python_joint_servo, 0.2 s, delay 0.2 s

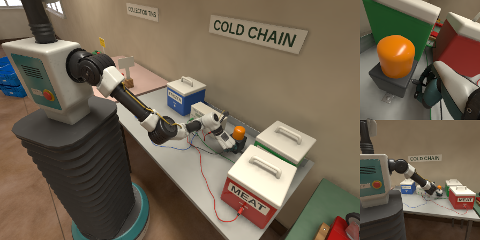R joints -3 48 66 7 -68 125, 298 -720 39, 29 -18 -94, -52 -85 0, 1, tips 18 34 106, 19 55 108, 6 45 63, -10 43 56, -22 42 51. Torso joints 447. Base. Camera -489 -670 771, 76 25 -60, 34 -94 4
arm.servo_j([-0.052, 0.834, 1.146, 0.124, -1.194, 2.186])
arm.gripper.move(0.001)
arm.move_thumb(0.018, 0.034, 0.106)
arm.move_index(0.019, 0.055, 0.108)
arm.move_middle(0.006, 0.045, 0.063)
arm.move_ring(-0.010, 0.043, 0.056)
arm.move_little(-0.022, 0.042, 0.051)
torso.move(0.447)
base.move(0.000, 0.000, 0.000)

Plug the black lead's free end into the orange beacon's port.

arm.servo_j([0.049, 0.795, 1.067, 0.083, -1.248, 2.198])
arm.gripper.move(0.000)
arm.move_thumb(0.021, 0.053, 0.094)
arm.move_index(0.023, 0.037, 0.095)
